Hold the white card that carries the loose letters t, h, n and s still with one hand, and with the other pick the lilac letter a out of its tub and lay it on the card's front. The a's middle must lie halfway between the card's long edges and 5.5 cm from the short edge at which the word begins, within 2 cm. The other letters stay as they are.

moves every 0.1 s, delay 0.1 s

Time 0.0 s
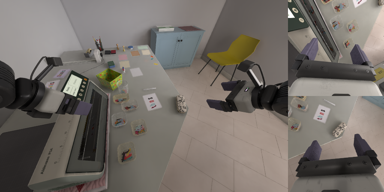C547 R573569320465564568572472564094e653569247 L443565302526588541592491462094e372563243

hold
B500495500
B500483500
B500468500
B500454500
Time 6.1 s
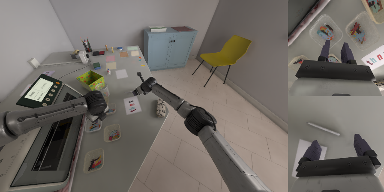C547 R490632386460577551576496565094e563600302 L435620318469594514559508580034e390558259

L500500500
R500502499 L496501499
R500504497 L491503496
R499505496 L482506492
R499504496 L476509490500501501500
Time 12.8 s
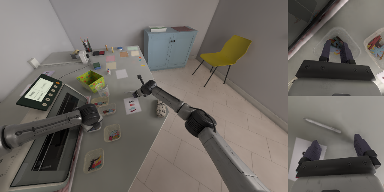C547 R490636385460576550576497565094e564602301 L424636314470594514560507580030e383566254

L499496500
L499496500
hold
L500500500
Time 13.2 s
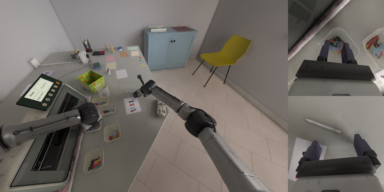C547 R490636385460576550576497565094e564602301 L424634314470594514560507580036e383565253

hold
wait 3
L501500500500503500500
L501501500501506501500
L501502500502509501500
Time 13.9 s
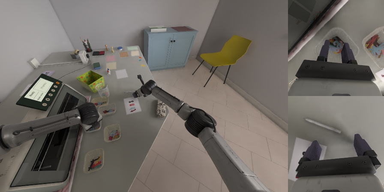C547 R490636385460576550576497565094e564602301 L424634314470594516563507577036e382565253

L501503500502510501500
L501503499501507500500
L501503499500504500500
hold
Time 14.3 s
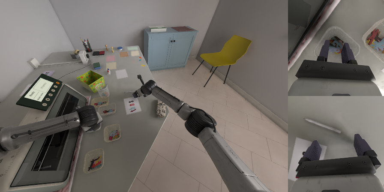C547 R490636385460576550576497565094e564602301 L425636314471593521571506570036e381566252

L500501500
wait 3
L500501500
L500502500
L500502499
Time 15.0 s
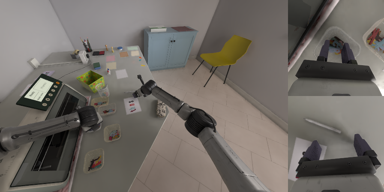C547 R490636385460576550576497565094e564602301 L425636314471593521571506570036e381566252

L500502499
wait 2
L500499499
L500496499
L500494500501503500500
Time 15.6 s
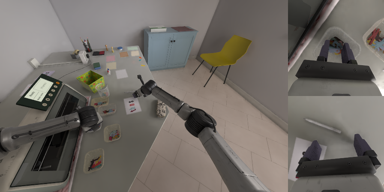C547 R490636385460576550576497565094e564602301 L425636314471593521571506570036e381566252

L500494501502508501497
L501496501502512501500e497493496
L502499502503515501500
L502500502503517501496
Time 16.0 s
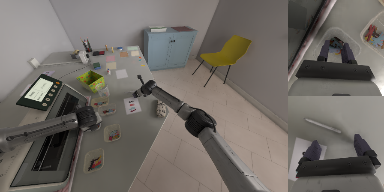C547 R490636385460576550576497565094e564602301 L425634315473593526578505562036e380564251

L501501502503518501500
L501500502503518502497
L502500501503517502500
L502500501503517501500
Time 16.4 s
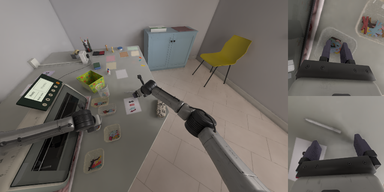C547 R490636385460576550576497565094e564602301 L425634316479591537592505540029e378564248

L501500501503516501500
L501501501503514501500
L502503501502511501500
L501505500501506500503
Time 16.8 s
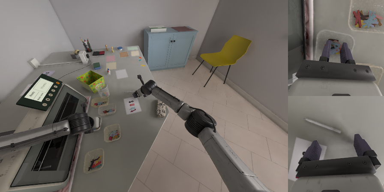C547 R490636385460576550576497565094e564602301 L426634316487588545598506517029e375564245

L500505500
L500504500
L500503500500500500500
L500502500500500500497
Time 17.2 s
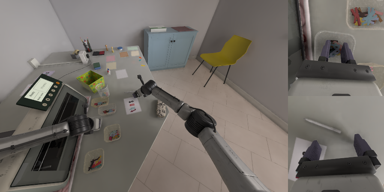C547 R490636385460576550576497565094e564602301 L426636317490588546599505512032e375566244

hold
hold
hold
hold
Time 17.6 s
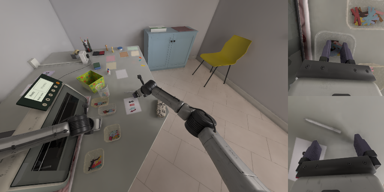C547 R490636385460576550576497565094e564602301 L426636317490588546599505511029e375566244

L500500499500500501500
L499500499
L498500500501500502503
L497500500502499502503
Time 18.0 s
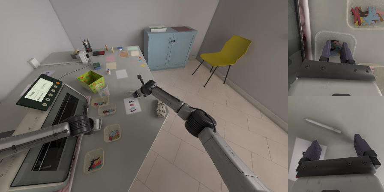C547 R490636385460576550576497565094e564602301 L426636317489588546599506511029e375566244

L498499500502499502503
L499499499502500502503
L500500499501500501497
hold
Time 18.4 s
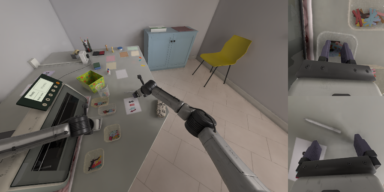C547 R490636385460576550576497565094e564602301 L425636317486586549599509512032e375566244

hold
L500500500
hold
hold
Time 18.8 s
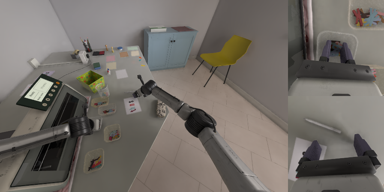C547 R490636385460576550576497565094e564602301 L425636317486586549599509513029e375566244

hold
L500500500500503500500
L500500500500506500503
L501500500501509500500
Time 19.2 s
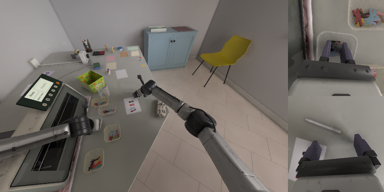C547 R490636385460576550576497565094e564602301 L425636317487586549599509511029e374566244

L502500501501511500500
L502500501501512500500
L501500501501512500497
L501500500501512500500e497496495
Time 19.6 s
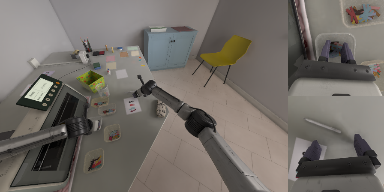C547 R490636385460576550576497565094e564602301 L426636317494585552599509496032e373566242

L502500500502512500500
L502499500502510500500
L501500500501507500500
hold
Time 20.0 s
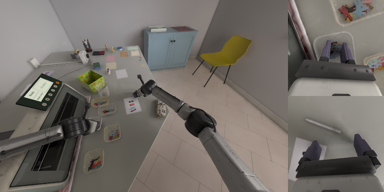C547 R490636384460576550576497565094e564602301 L427635317503584554597510479029e372564240

hold
hold
L500500499500500500497
L500500499500500500496
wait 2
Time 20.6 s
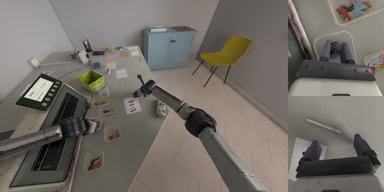C547 R490636385460576550576497565094e564602301 L427635317505584554597510476029e371564239

L500500500500500500497
hold
hold
hold
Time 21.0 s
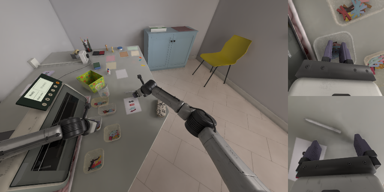C547 R490636385460576550576497565094e564602301 L426635318505584554597510476022e371564239

L501501500499504500500
L501501500499509500500
L502500500500511500500
L501500499500510500500
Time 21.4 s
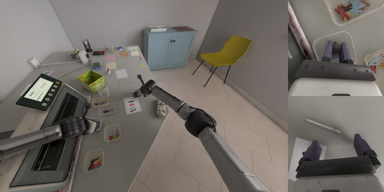C547 R490636385460576550576497565094e564602301 L427635318508584553595510470022e371564239

L501500499500506500500
L500500500
hold
L500500500500500500497
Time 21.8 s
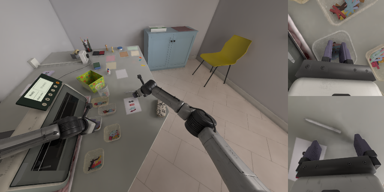C547 R490636385460576550576497565094e564602301 L427635318513584552592510461022e371563238

L500500499500500500496
hold
hold
L501501500500500500497
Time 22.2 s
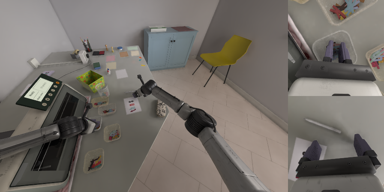C547 R490636385460576550576497565094e564602301 L427635318513584552592510461018e371563238

hold
L500500500
hold
hold
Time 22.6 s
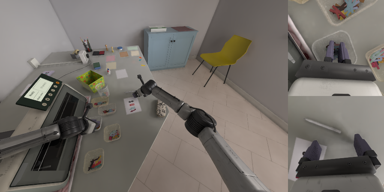C547 R490636385460576550576497565094e564602301 L427635318513584552592510461015e371563239

hold
L500499499
L500498499
L500498500
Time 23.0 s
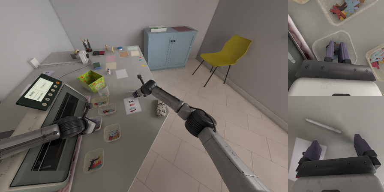C547 R490636385460576550576497565094e564602301 L427635318513584552592510461015e371563238

L500498500
L500498500
L500498499
hold
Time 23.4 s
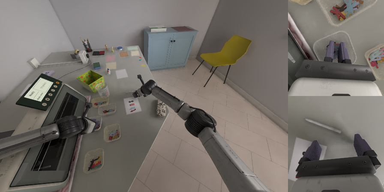C547 R490636385460576550576497565094e564602301 L427634318513584552592510461015e371562238

L500499500
hold
hold
L500501499498500499510
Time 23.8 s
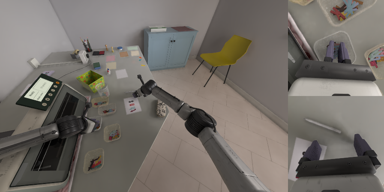C547 R490636385460576550576497565094e564602301 L427634318513584552592510461015e371562238

L500501499497501498500
L499501499495501497500
L498501498494501496500
L499500499494502496500
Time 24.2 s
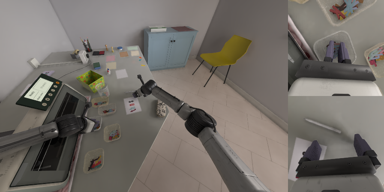C547 R490636385460576550576497565094e564602301 L427634317516586548592506460019e371562238

L499500499496501497500
L500500499498501498500e501497501
L499501499499500499500
hold
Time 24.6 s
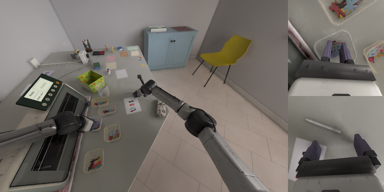C547 R490636385460576550576497565094e564602301 L426634317521588542591499458025e371561238

hold
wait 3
L500501499
hold
hold
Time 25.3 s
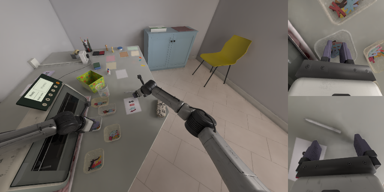C547 R490636385460576550576497565094e564602301 L426635317521588542591498459025e371561238

hold
L500501500500498501497
L500501501501496501496
L500501501502494500500
L500501501501495500500
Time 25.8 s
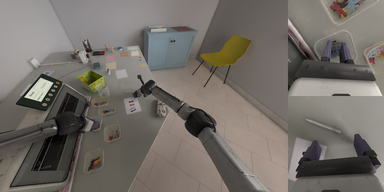C547 R490636385460576550576497565094e564602301 L426635317518588544593500462023e371561239

L500501500501497501497
hold
hold
hold
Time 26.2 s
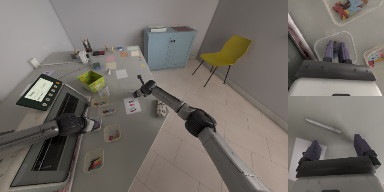C547 R490636385460576550576497565094e564602301 L426635318516587546594501466018e371561239

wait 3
L500501500
L500502500
L500503499499500500500
hold
L500502500
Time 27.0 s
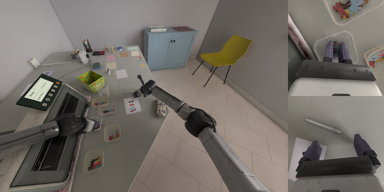C547 R490636385460576550576497565094e564602301 L426636318516588545594501466018e371561239

hold
hold
L500501499500500500497
L500501499500500500496
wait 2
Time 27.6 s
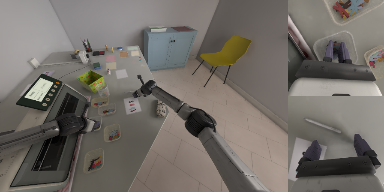C547 R490636385460576550576497565094e564602301 L426636318516588545594500466018e372562239

hold
hold
hold
hold
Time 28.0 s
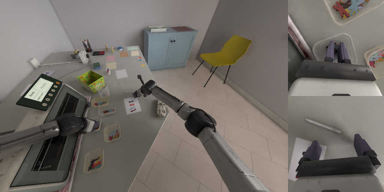C547 R490636385460576550576497565094e564602301 L426636317516588545594500466014e371562239

hold
L500499500
L500498500
L500496499
L500496498500501500511
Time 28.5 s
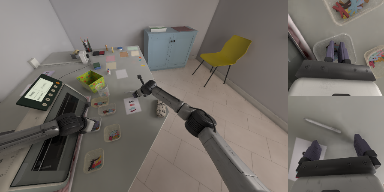C547 R490636385460576550576497565094e564602301 L426636317516588545594500466014e371561239

L500498497499504500500
L500500495498507501500
L500500495498507502500
L500500496499506502500
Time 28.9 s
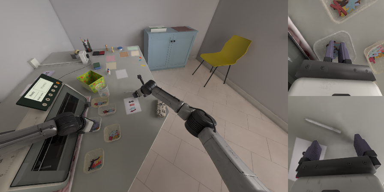C547 R490636385460576550576497565094e564602301 L426635316518589542591501459021e371561238

L500500497499504501500
hold
L500500500
hold
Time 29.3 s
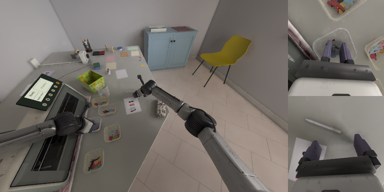C547 R490636385460576550576497565094e564602301 L426635315519589541589501455025e371560238

hold
hold
L500500500500500500497
L500500500500500500496
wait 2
L500501499
L500501499500500500497
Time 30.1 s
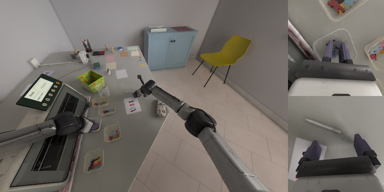C547 R490636385460576550576497565094e564602301 L426635315519589541589501455021e371560238

hold
L500500500500500500497
hold
L500500500501501499500
